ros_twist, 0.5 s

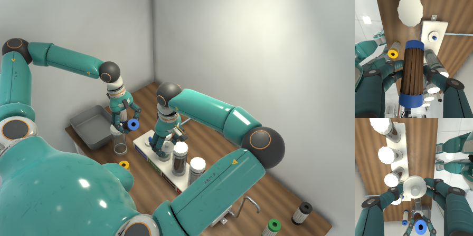R 353 -40 317, 0 1 -100, -98 20 0, 39, tips 0 -27 144, 12 28 146, -12 28 146. L 386 163 246, 1 -29 -96, 98 -20 7, 33, tips 0 24 144, 12 -27 146, -12 -25 146. Base. Camera -143 -412 1128, 56 38 -73, 60 -80 4

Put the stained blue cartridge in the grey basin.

right_twist: {linear: {x: 0.000, y: 0.000, z: 0.000}, angular: {x: 0.00, y: 0.00, z: 0.00}}
right_gripper: {position: 0.024}
right_thumb: {thumb_x: 0.000, thumb_y: 0.000, thumb_z: 0.000}
right_index: {index_x: 0.000, index_y: 0.000, index_z: 0.000}
right_middle: {middle_x: 0.000, middle_y: 0.000, middle_z: 0.000}
left_twist: {linear: {x: 0.033, y: 0.223, z: 0.002}, angular: {x: 0.88, y: -0.25, z: 0.03}}
left_gripper: {position: 0.018}
left_thumb: {thumb_x: 0.000, thumb_y: 0.000, thumb_z: 0.000}
left_index: {index_x: 0.000, index_y: 0.000, index_z: 0.000}
left_middle: {middle_x: 0.000, middle_y: 0.000, middle_z: 0.000}
cmd_vel: {linear: {x: 0.000, y: 0.000}, angular: {z: 0.000}}
